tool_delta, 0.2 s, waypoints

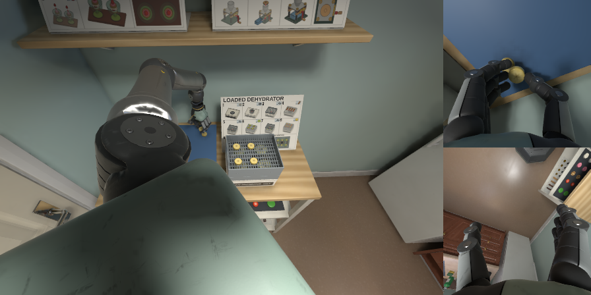R 513 323 -75, 0 100 0, -53 0 85, 126, tips 0 -75 145, 23 74 147, 0 74 147, -23 74 147. L -122 726 711, 1 100 0, -86 1 52, 26, tips 0 22 145, 23 -18 146, 0 -22 147, -23 -19 146. Base. Head 58 52. Camera 782, 0 79 61, 100 0 0

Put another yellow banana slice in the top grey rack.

R500500500500500500500 L540479488500500511485t500497499i500500500m500504499r500500500 B500500500
